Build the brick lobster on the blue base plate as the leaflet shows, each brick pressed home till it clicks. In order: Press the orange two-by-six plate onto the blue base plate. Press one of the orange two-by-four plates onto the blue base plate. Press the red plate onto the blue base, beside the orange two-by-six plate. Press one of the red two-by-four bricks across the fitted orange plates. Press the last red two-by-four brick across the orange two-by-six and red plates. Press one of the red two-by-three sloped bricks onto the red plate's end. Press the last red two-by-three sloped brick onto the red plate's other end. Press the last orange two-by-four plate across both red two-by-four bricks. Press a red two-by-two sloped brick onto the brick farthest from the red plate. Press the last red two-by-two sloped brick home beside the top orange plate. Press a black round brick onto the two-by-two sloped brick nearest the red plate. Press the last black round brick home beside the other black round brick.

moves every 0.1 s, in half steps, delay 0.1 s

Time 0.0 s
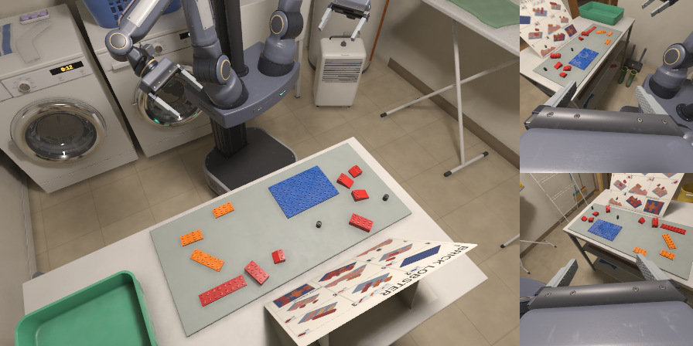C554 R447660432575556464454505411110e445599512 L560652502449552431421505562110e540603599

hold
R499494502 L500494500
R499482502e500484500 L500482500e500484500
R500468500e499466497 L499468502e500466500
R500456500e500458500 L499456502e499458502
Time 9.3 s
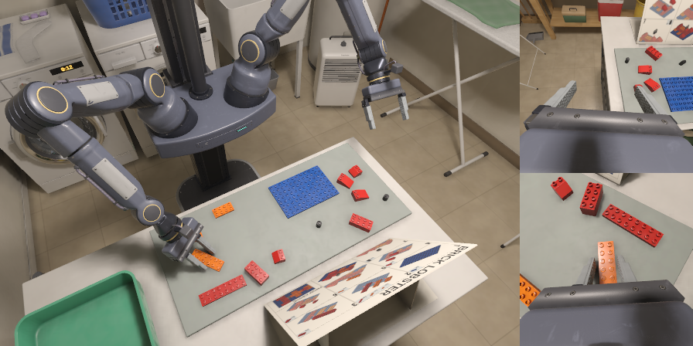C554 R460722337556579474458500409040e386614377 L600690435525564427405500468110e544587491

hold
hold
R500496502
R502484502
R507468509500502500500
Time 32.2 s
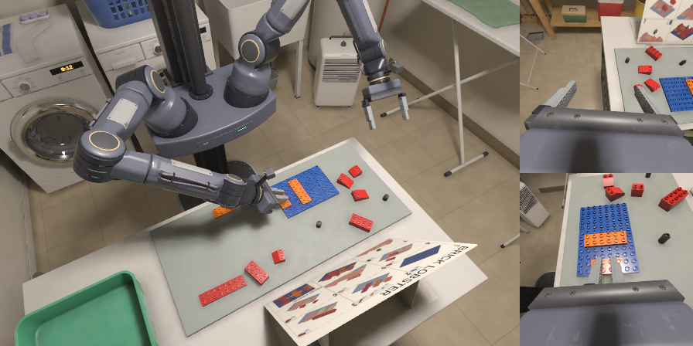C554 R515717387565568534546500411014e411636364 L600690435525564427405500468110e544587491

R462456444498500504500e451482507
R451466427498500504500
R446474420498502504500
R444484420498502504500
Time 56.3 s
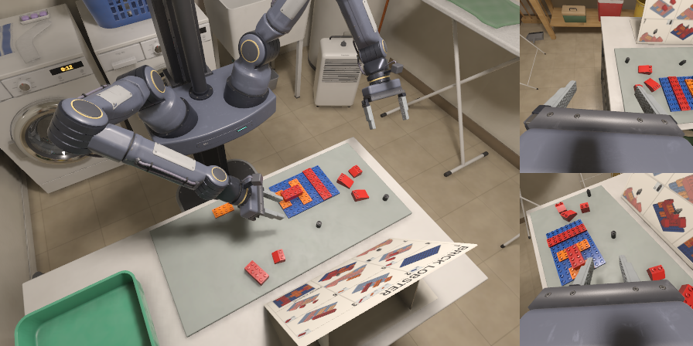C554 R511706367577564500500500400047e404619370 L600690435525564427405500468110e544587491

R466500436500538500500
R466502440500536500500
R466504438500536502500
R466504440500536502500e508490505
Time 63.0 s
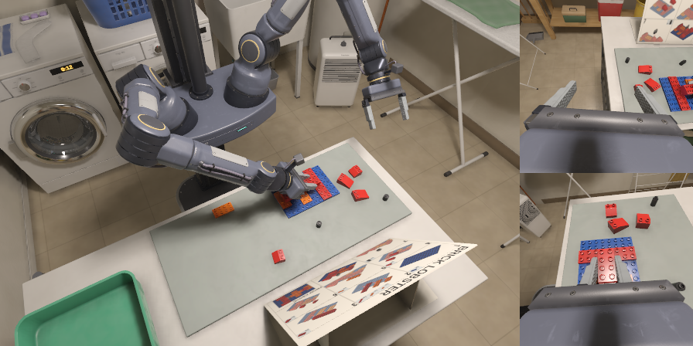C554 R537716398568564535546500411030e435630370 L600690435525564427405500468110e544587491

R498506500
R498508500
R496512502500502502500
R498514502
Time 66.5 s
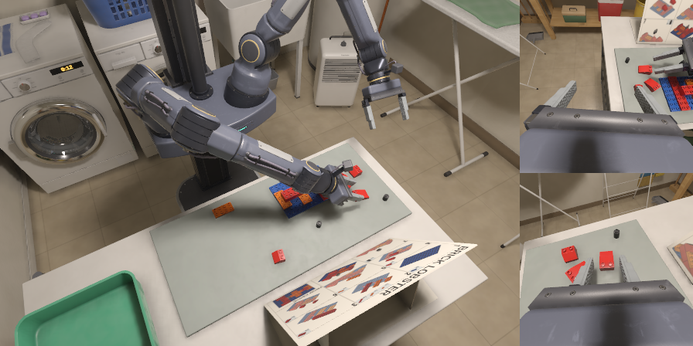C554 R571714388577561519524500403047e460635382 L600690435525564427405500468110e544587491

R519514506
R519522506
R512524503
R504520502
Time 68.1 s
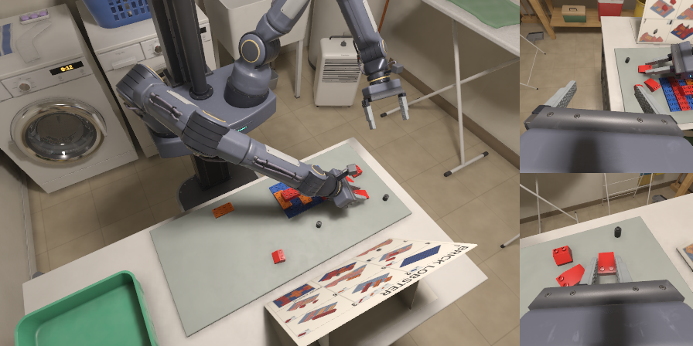C554 R576720389577562519524500403030e465642384 L600690435525564427405500468110e544587491

R496486502
R492474501
R466468503500492500500
R437470506500484500500
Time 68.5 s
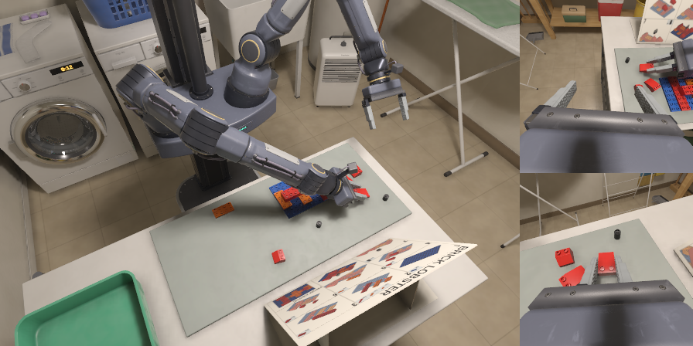C554 R575718389577562519524500403030e464639384 L600690435525564427405500468110e544587491

R417474506500478498500
R409482509502474500500e426492452
R415494507502476500500e434498461
R431504507500482500500e451502473
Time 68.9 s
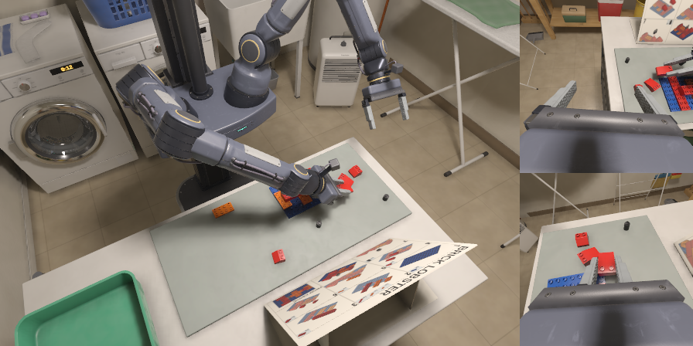C554 R559712390573561530538500407030e450634376 L600690435525564427405500468110e544587491

R457510506500488500500
R482512502
R494508501
hold
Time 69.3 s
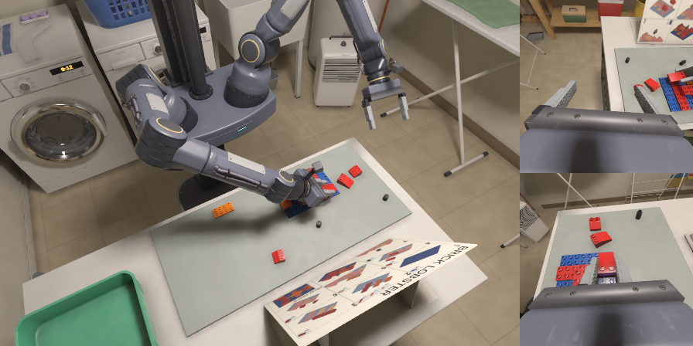C554 R550714391570561537546500411030e443635372 L600690435525564427405500468110e544587491

hold
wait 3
R500502502
R500506502
R498506502
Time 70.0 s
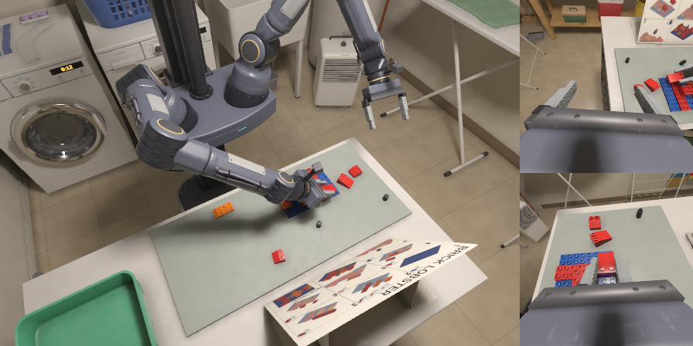C554 R550715391570561537546500411030e443636372 L600690435525564427405500468110e544587491

R498506500
R498508500
R498510500
R496514500500500502500
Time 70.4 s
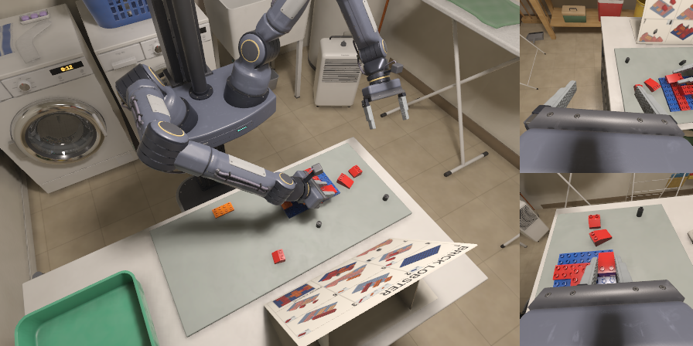C554 R550717391570561537546500411030e443637371 L600690435525564427405500468110e544587491

R496518500
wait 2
R496508500
R496502500
hold
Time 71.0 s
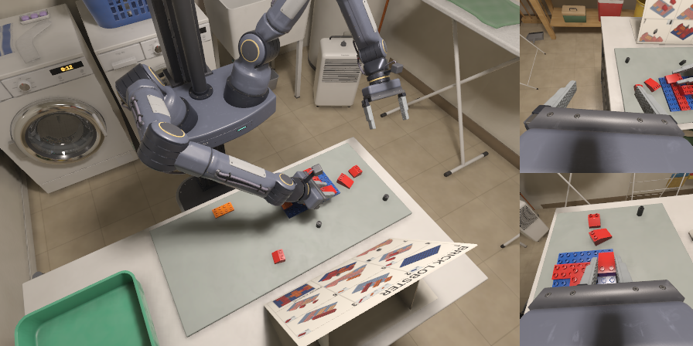C554 R550717391570561537546500411030e444638371 L600690435525564427405500468110e545587491

hold
R496500502500500500510
R496500500500500500508
hold
hold
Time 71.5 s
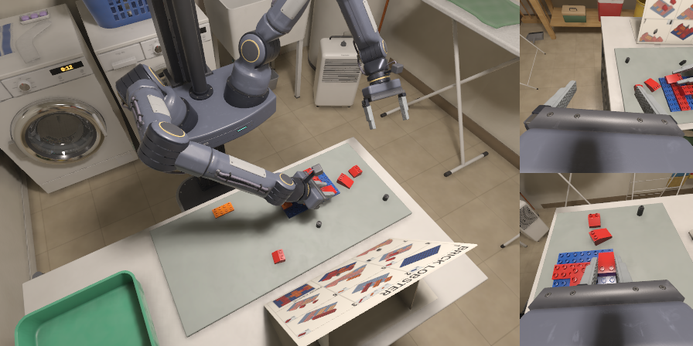C554 R550717391570561537546500411030e444637371 L600690435525564427405500468110e544587491

hold
hold
R498496502
R500484502500502500500
R502472504500506500500
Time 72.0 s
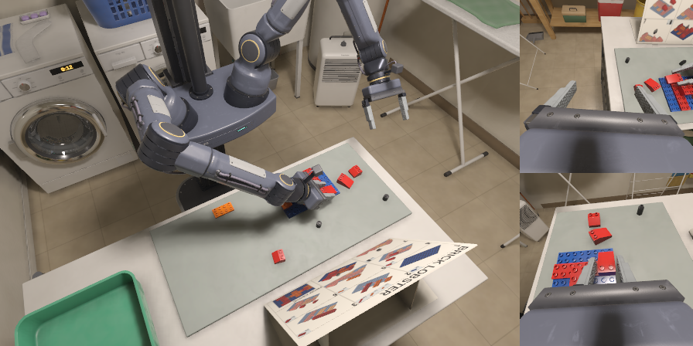C554 R550717391570562537546500411038e444637371 L600690435525564427405500468110e544587491

R505474509500516502500
R509484515498526502500
R512488517498534502500
R512492517500536504500
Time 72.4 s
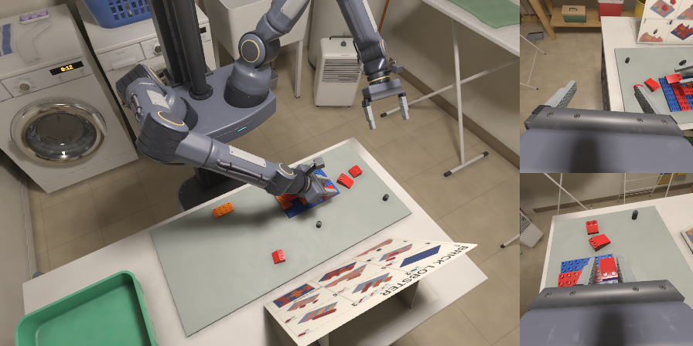C554 R551713392572562530538501408038e445631374 L600690435525564427405500468110e544587491

R512494517500536504500
R512496517498536502500
R510496517498536502500
R511498515500536504500
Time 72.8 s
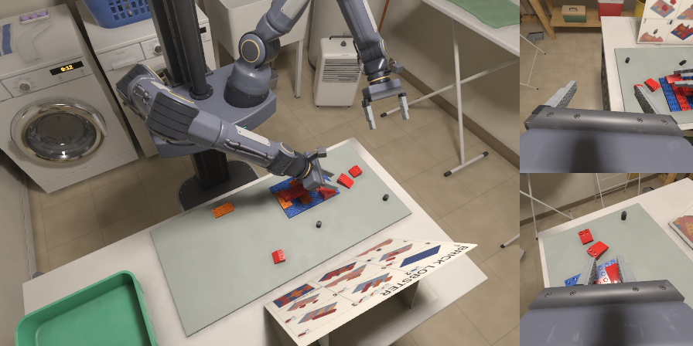C554 R555712397576564507509500400038e452623381 L600690435525564427405500468110e544587491

R513498515500536504500
R512498517500536504500e553468574
R510498517500534504500e552474578
R510498517500534502500e548480577
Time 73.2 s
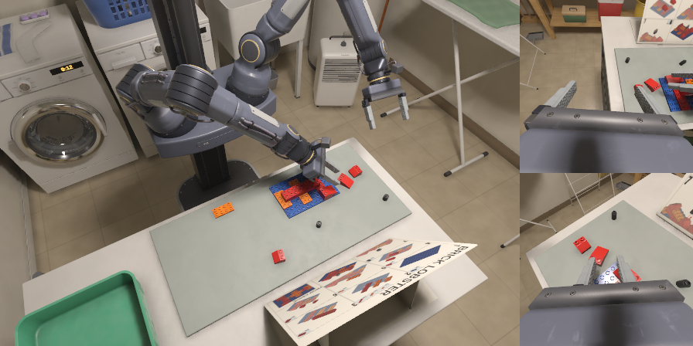C554 R558712400573567486481500402038e462616395 L600690435525564427405500468110e544587491

R510502517502536502500e545488575
R512504517502536504500
R511506515500532504500
R507506513500530502500
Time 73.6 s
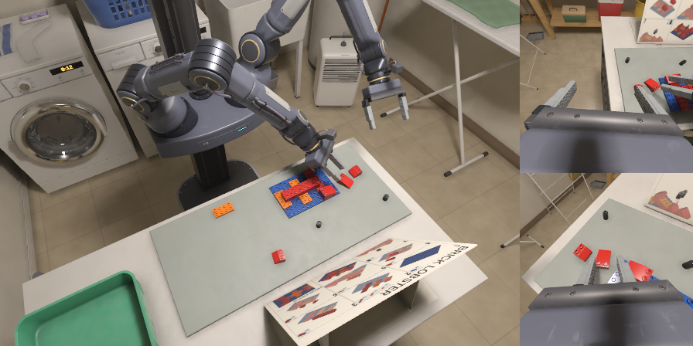C554 R561712403565568468456500410038e472613411 L600690435525564427405500468110e544587491

R503508510502522502500
R501508506500512500500
R498506504500504500500
hold
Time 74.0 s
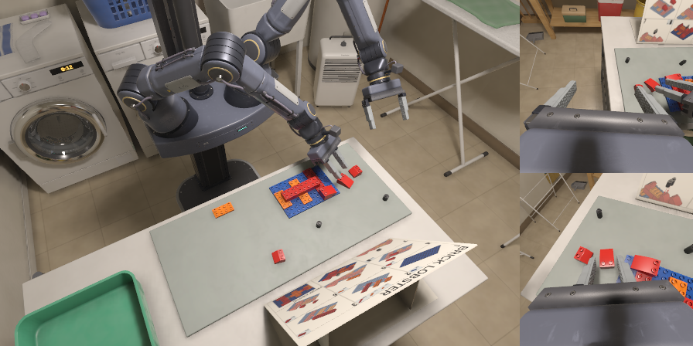C554 R562714406558569458442500419038e477615419 L600690435525564427405500468110e544587491

R498496500
hold
R500498500500500500509
R507506493
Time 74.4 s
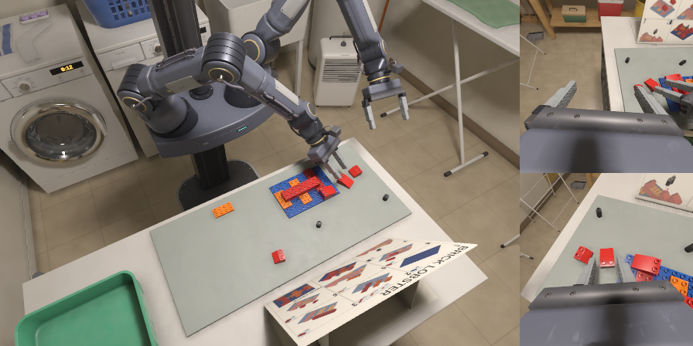C554 R562715406558570458442500419038e477615419 L600690435525564427405500468110e544587491

R515514487
R513520487
R509522491
R504518496
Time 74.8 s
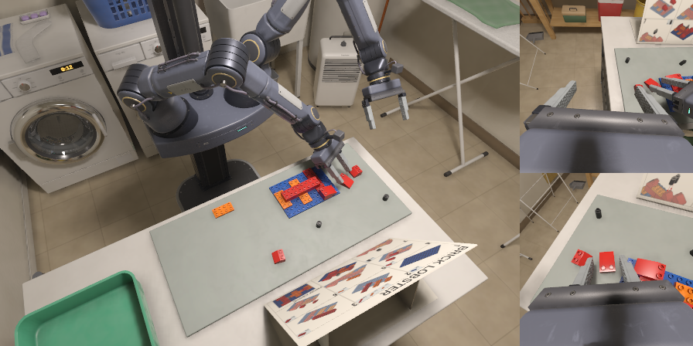C554 R565717403558570458441500419047e479619418 L600690435525564427405500468110e544587491

R500510500
R498504502
hold
hold
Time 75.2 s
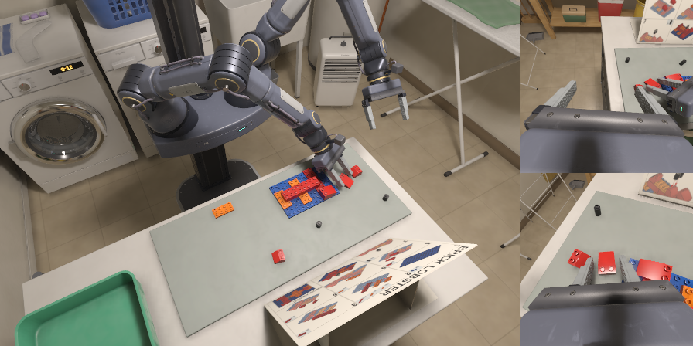C554 R566720403558570458441500419047e480621418 L600690435525564427405500468110e544587491

hold
R498498502500500498460
R498498502500500498460
R496498500500500500460
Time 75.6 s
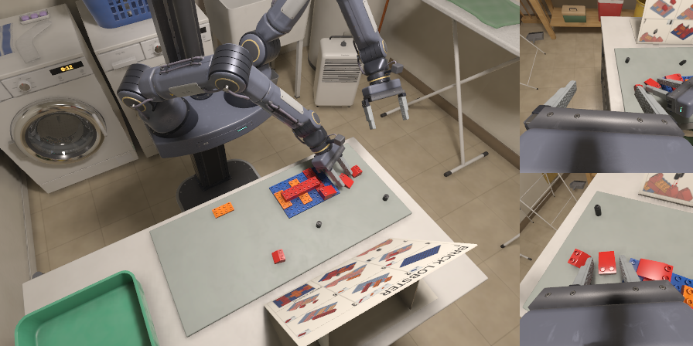C554 R566721403559569458442500419047e480622418 L600690435525564427405500468110e544587491

hold
R498498500500500500460
R498498502
R496490502
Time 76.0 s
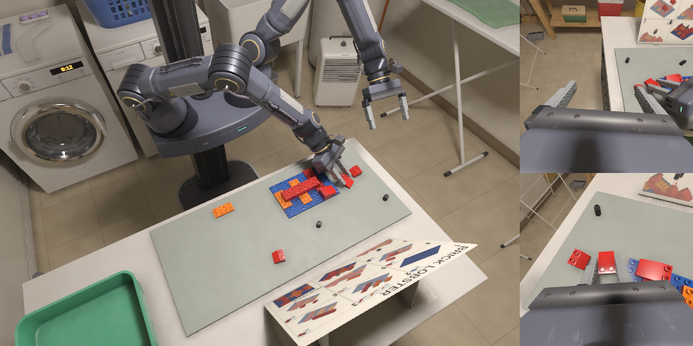C554 R566721403558569458442500419030e480621417 L600690435525564427405500468110e544587491

R494476503500496500500
R487466505500486500500
R475466508500474500500
R469472511500466500500
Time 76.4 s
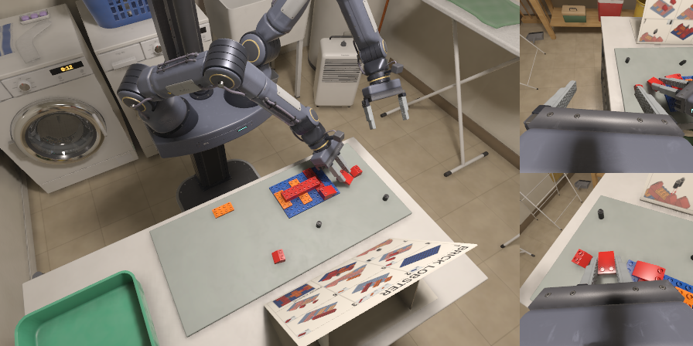C554 R565716403560569461445500416030e478618416 L600690435525564427405500468110e544587491

R467478513500464500500
R465482510500464500500
R467484511500464500500
R467484511500462500500
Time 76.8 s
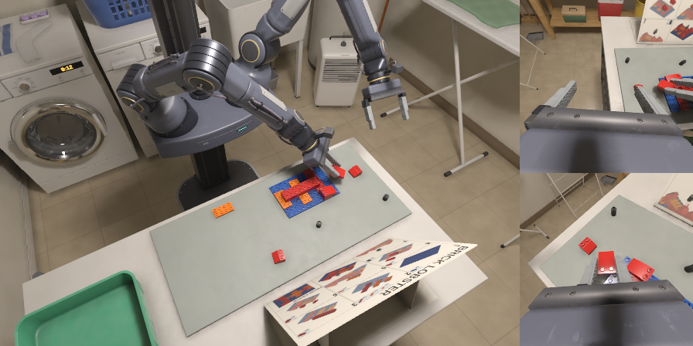C554 R558712406568570478469500405030e468611407 L600690435525564427405500468110e544587491

R467486513500462500500
R467490513500462500500
R467490513502462500500
R465492512502462500500
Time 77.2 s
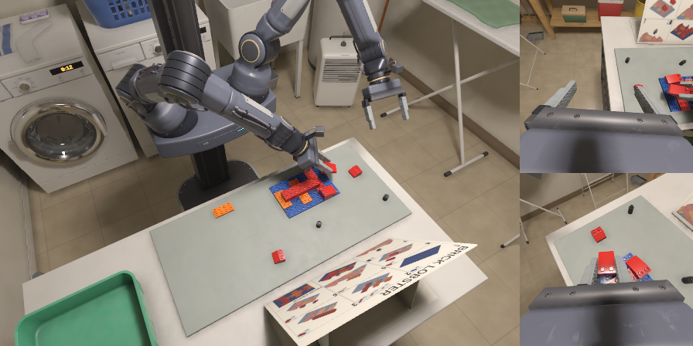C554 R551709409572570500501499400030e458610395 L600690435525564427405500468110e544587491

R465492512500462498500
R465494512500462500500
R465496512500462500500
R469508511500466500500
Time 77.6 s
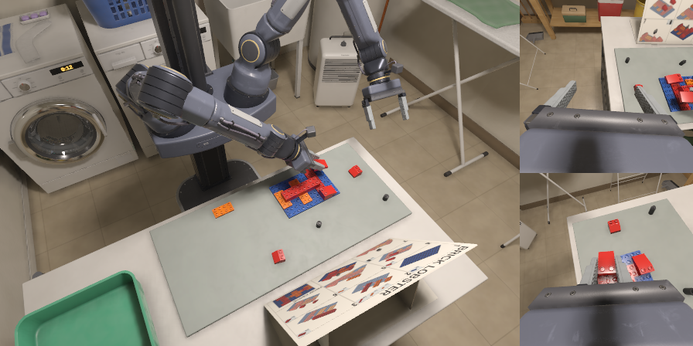C554 R543707411568570521530500404030e449612386 L600690435525564427405500468110e544587491

R473528509500472500500
R483536506502482500500
R492530503
R496520502
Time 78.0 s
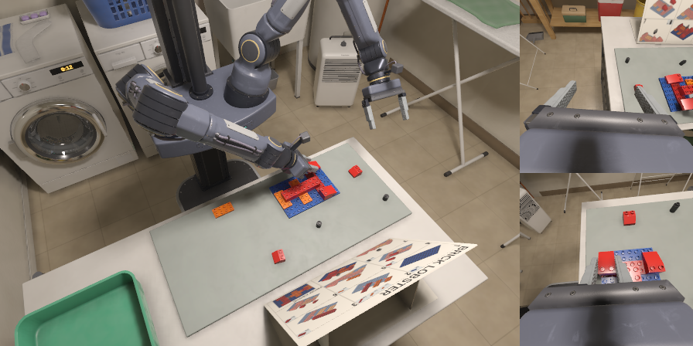C554 R539713413563570533546500411030e445618380 L600690435525564427405500468110e544587491

hold
hold
R498498500
hold
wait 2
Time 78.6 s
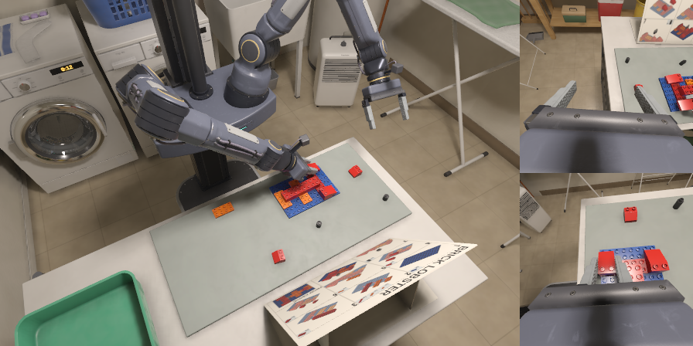C554 R539715413564570533546500411030e446621379 L600690435525564427405500468110e544587491

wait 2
R496500500498498498500
R496504500
R498504502
R498504502
R498508502
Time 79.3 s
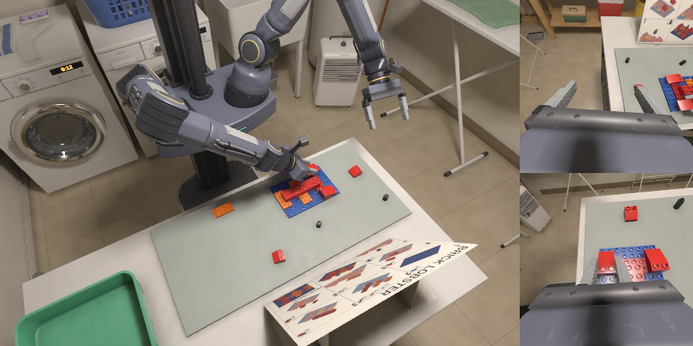C554 R539716412564569533547499412030e446622378 L600690435525564427405500468110e544587491

R498510500500500502500
R496514500
R496516500
hold
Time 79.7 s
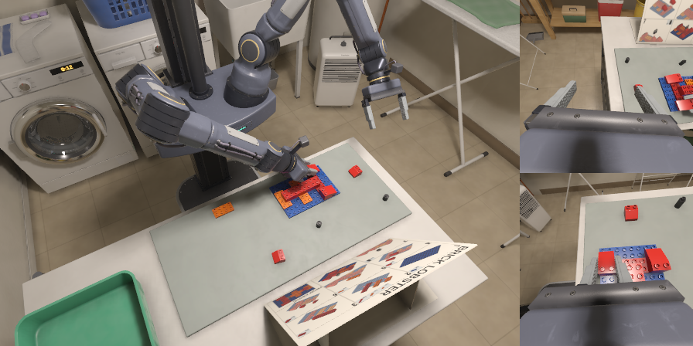C554 R539717413564570533547499412030e446623378 L600690435525564427405500468110e544587491

hold
R496506500
R496500500
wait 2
R498500502500500500510
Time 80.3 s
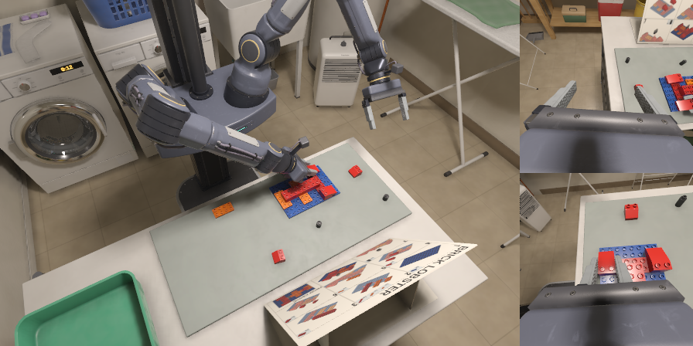C554 R539717412563570534547500412030e446623378 L600690435525564427405500468110e544587491

R498500502500500500508
hold
hold
hold
hold
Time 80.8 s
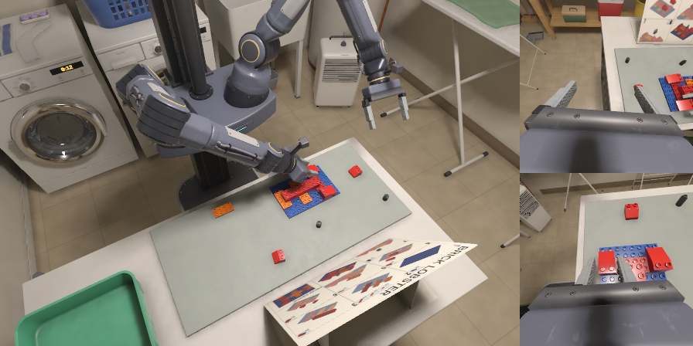C554 R539718413563570534547500412040e446623378 L600690435525564427405500468110e544587491

R498494500
R498482500
R492468499
R469456489
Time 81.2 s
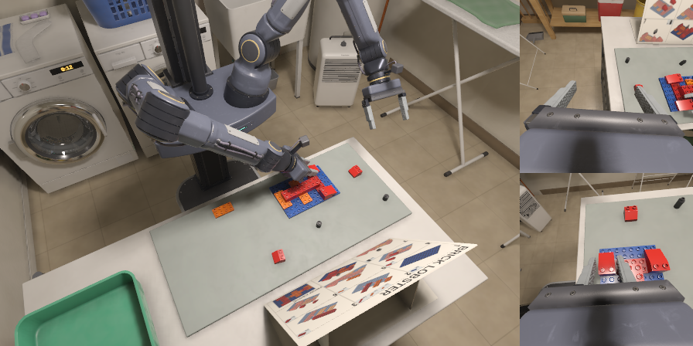C554 R539715412563570534547500412038e446622379 L600690435525564427405500468110e544587491

R444452476
R425462466
R414476461e408486477
R408486458500500498500e402494476
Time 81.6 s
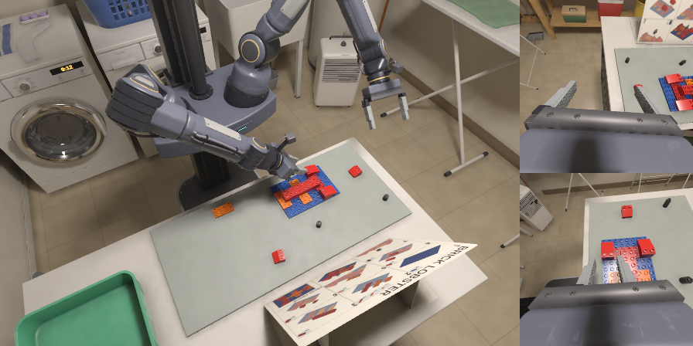C554 R526707407563570533547500412038e434613378 L600690435525564427405500468110e544587491

R406492456e405494484
R408494458e406496492
R410496461502500500500
R408500458
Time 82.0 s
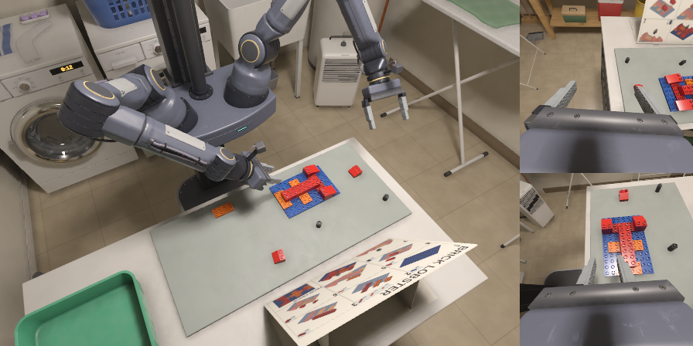C554 R506705397564569533547499411038e413612374 L600690435525564427405500468110e544587491

R410502459
R410506459
R410510459500502498500
R410514459
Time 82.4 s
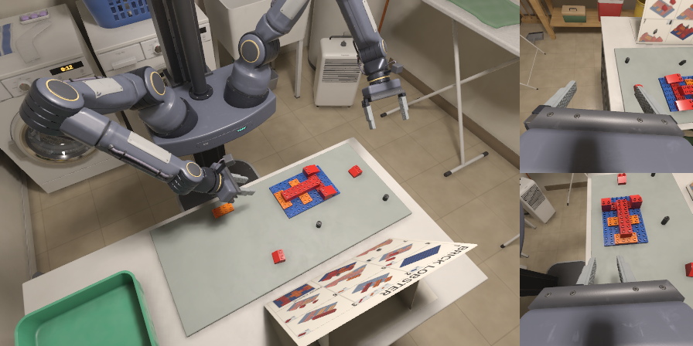C554 R486706387565569533546500411038e394611376 L600690435525564427405500468110e544587491

R412520461
R421528466
R433536469e458528500
R462530482
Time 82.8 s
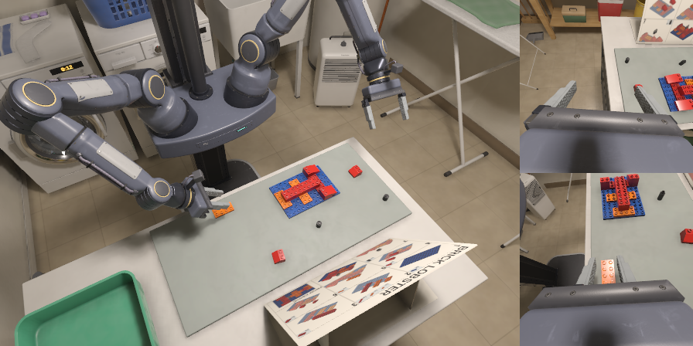C554 R468711379565568533545499411038e380614379 L600690435525564427405500468110e544587491

R483522494
R494512499
hold
hold
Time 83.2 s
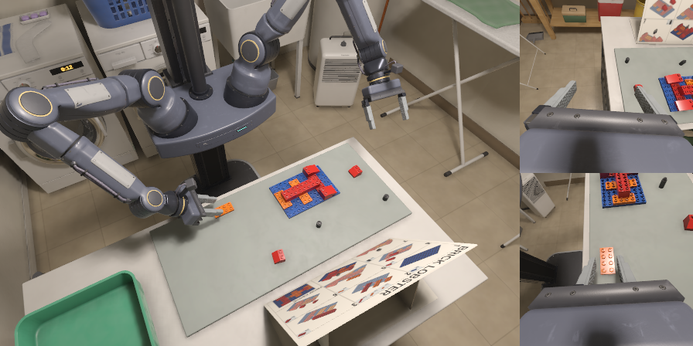C554 R464715377565568533546500411038e376618378 L600690435525564427405500468110e544587491

hold
R509508507500500500509
R519518510
R519524510
R513526507
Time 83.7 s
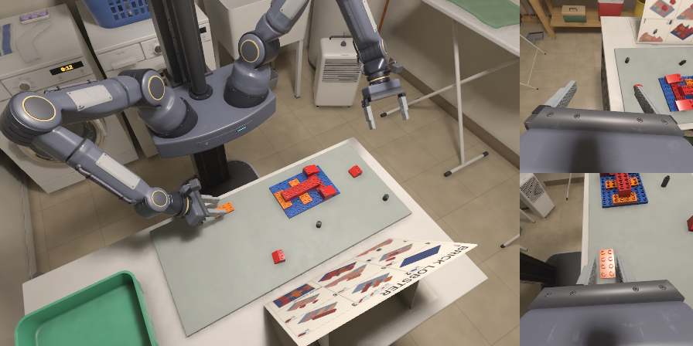C554 R467718378565568533546500411038e378620377 L600690435525564427405500468110e544587491

R505520507
R500512502
hold
hold
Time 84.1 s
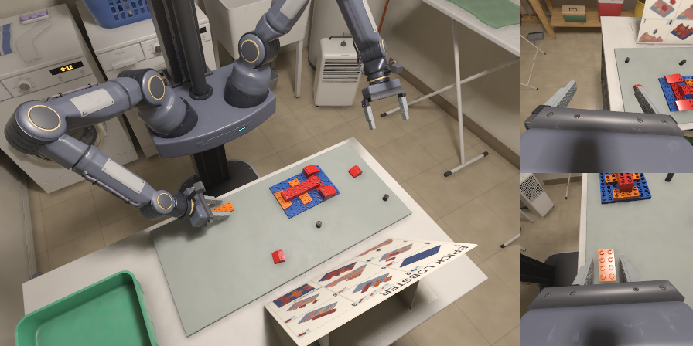C554 R468722379565568533546500411047e379624374 L600690435525564427405500468110e544587491

hold
R500498502500500500460
R500500502500500500460
R498500502500500500460
hold
R500498500500500500461
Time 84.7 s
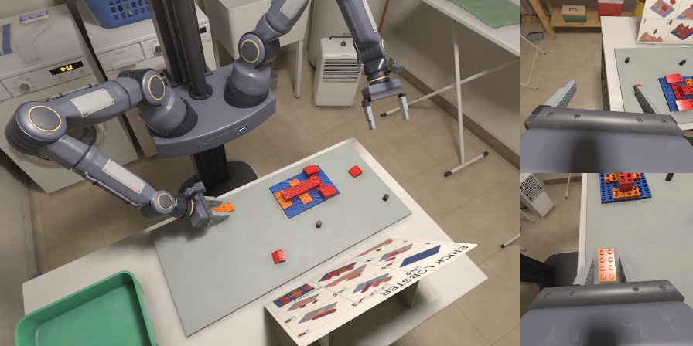C554 R468722379565568533546500411039e379624374 L600690435525564427405500468110e544587491

hold
R500490502
R500476502
R517462506
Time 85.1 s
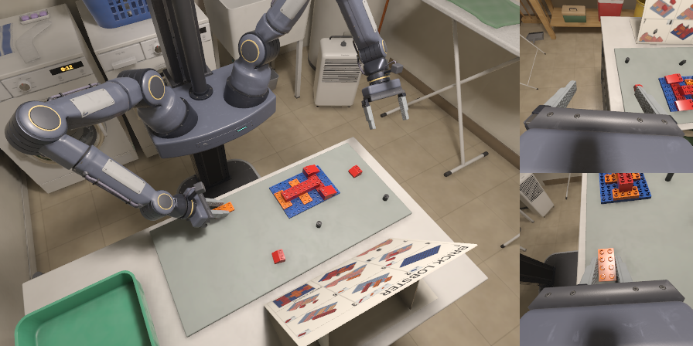C554 R468722379565568533546500411031e380623374 L600690435525564427405500468110e544587491

R547452515
R572454521
R586464523
R594472524
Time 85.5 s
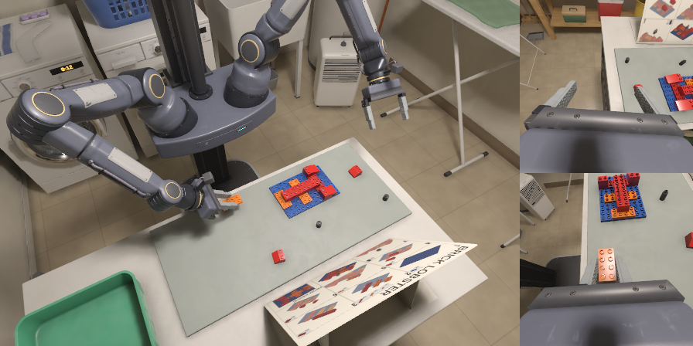C554 R475714381565568533546500411031e386616375 L600690435525564427405500468110e544587491

R596480524
R596486526
R598492526e580510488
R596496524
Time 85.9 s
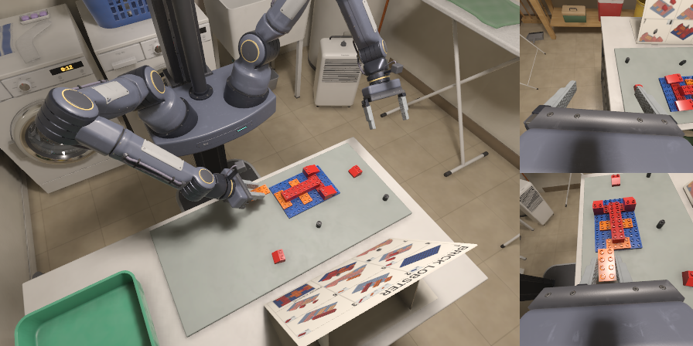C554 R499708387565568534546500411031e403615373 L600690435525564427405500468110e544587491

R596500524500498498500
R592504523
R582512522
R560514518
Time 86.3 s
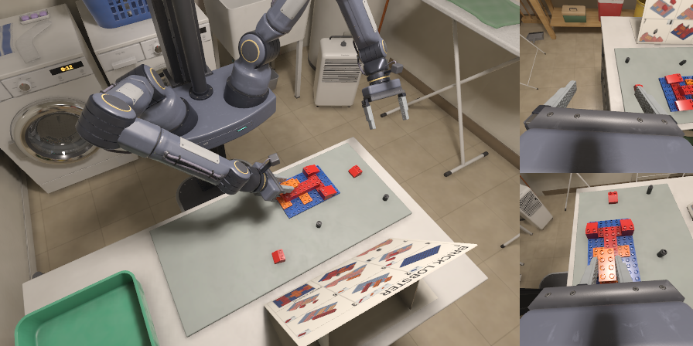C554 R520709392565568534547500412031e422618372 L600690435525564427405500468110e544587491

R533516509
R512512503
hold
hold
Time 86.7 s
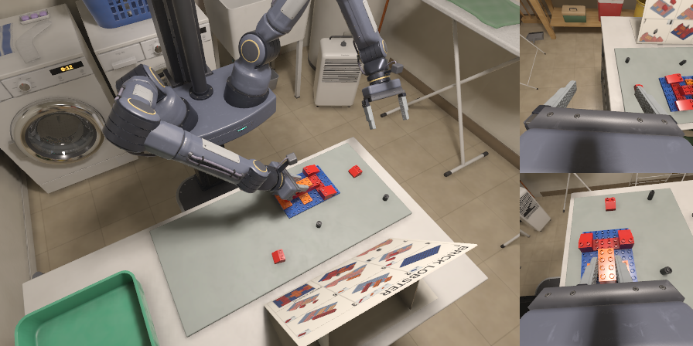C554 R529712394565568534547500411031e431622372 L600690435525564427405500468110e544587491

hold
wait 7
R496500500
R496502500498500500500
R496506500
